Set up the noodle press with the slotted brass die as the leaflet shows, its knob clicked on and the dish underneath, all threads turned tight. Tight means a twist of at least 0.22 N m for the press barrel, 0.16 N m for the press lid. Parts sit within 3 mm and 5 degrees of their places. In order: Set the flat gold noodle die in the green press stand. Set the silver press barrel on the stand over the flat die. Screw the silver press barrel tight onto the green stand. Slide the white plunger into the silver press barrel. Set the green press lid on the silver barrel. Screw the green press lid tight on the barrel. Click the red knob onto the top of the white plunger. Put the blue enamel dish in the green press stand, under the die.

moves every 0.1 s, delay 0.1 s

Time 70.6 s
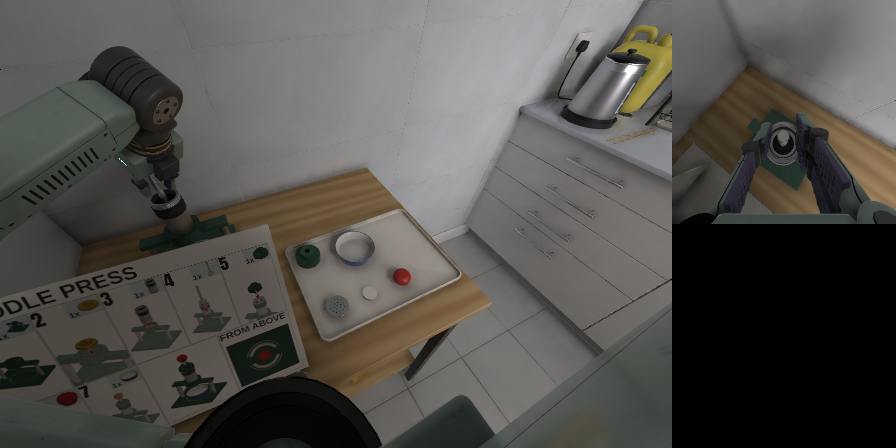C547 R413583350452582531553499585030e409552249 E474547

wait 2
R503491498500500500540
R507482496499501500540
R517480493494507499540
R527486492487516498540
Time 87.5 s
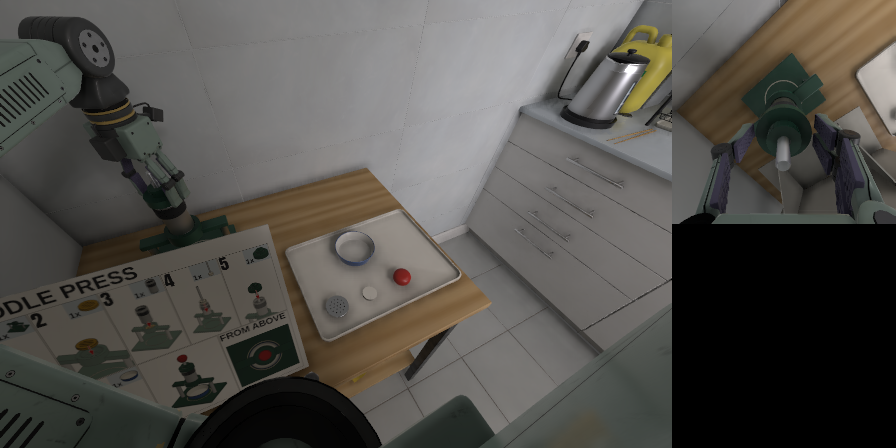C547 R414587349500600500600500496074e415541260 E474547

R500500500500445501500e499502500
R500501500500445500500e500500500
R500500500500445500500e500501500
R500500500500445500500
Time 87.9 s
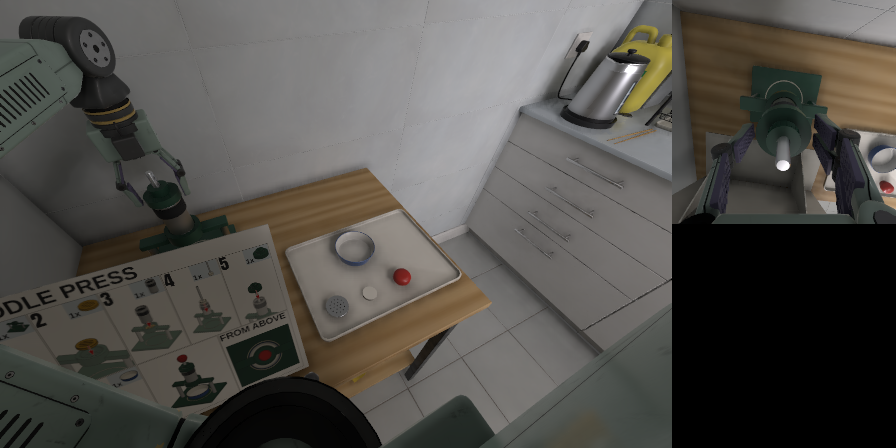C547 R414587349500600500571500570074e415542260 E474547

R500500500500444500500e499502501
R500499500500444500500
R500500500500444500500e501498500
R500500500500448500500e499503501
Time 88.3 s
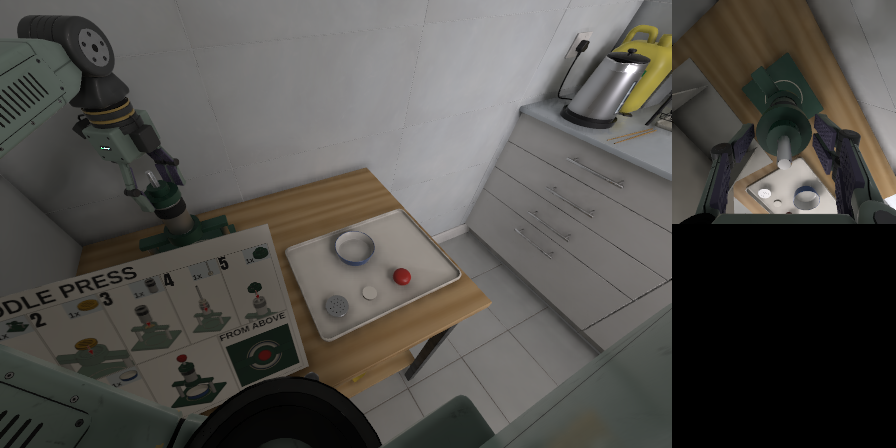C547 R414587349500600500497500600074e415541260 E474547

R500500500500467499500
hold
hold
hold
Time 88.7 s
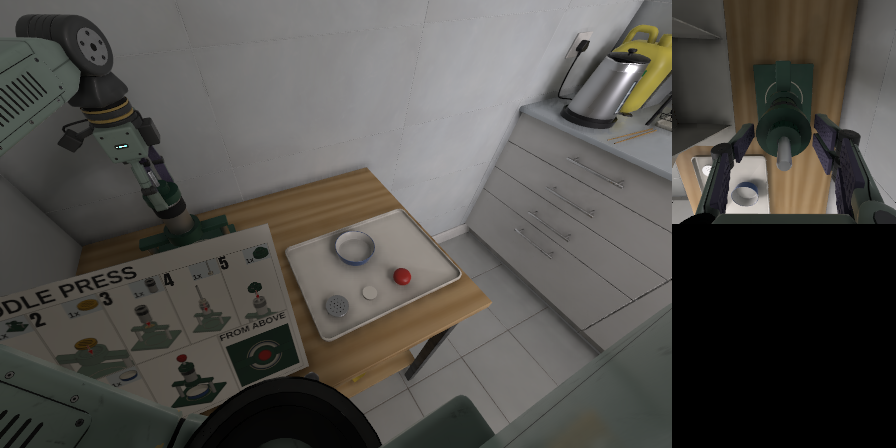C547 R414587349500600500458500591074e415542260 E474547

R500501500500503500484
R500501500500509500500
R500500500500529501500
R500500500500549501500
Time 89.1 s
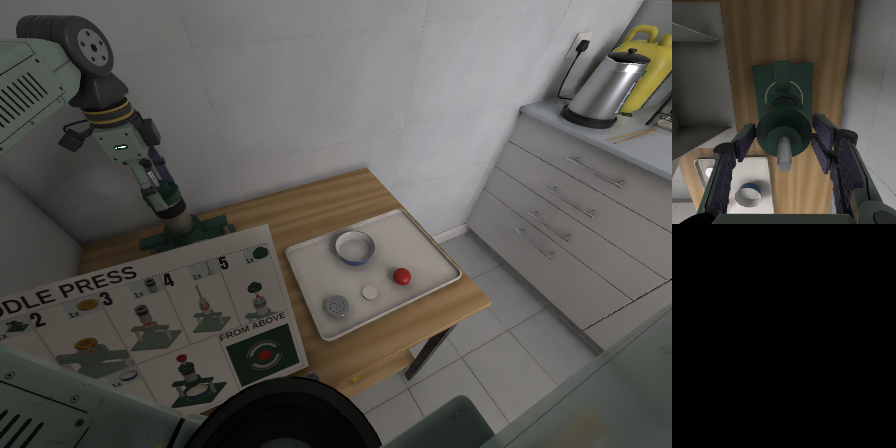C547 R414587349500600500468500595064e414543260 E474547

R500500500500559500500
R500500500500559500500
R500500500500560500500
R500500500500561500490
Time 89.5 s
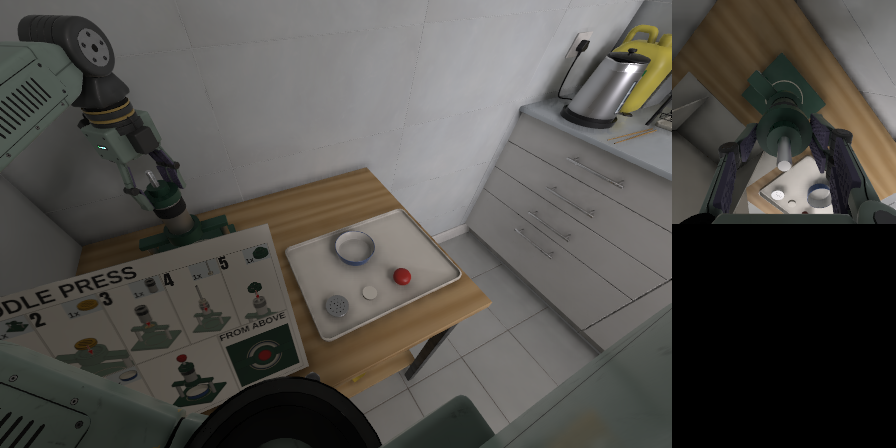C547 R414587349500600500551500586064e412548262 E474547

R500500500500561500500
R500500500500561500500e499503501
R500500500500561500500
R500500500500560500500
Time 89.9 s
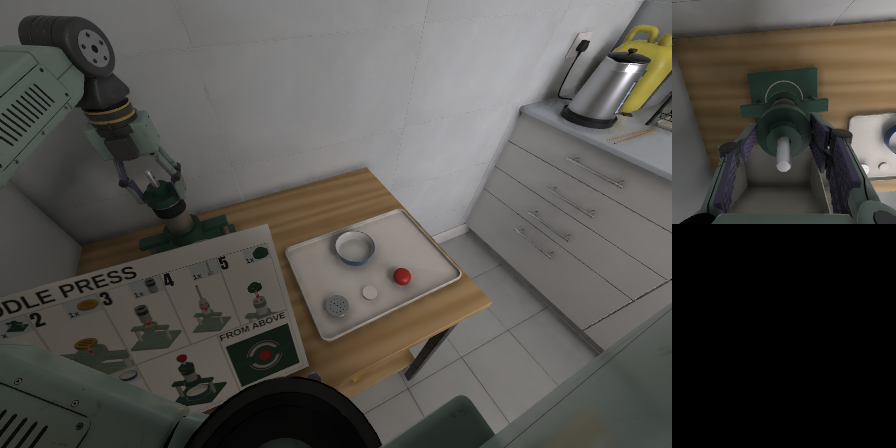C547 R414587349500600500599500513064e412551262 E474547

R500500500500560500500e501496499
R500500500500560500500
R500500500500560500500
R500500499500560500500e501496500
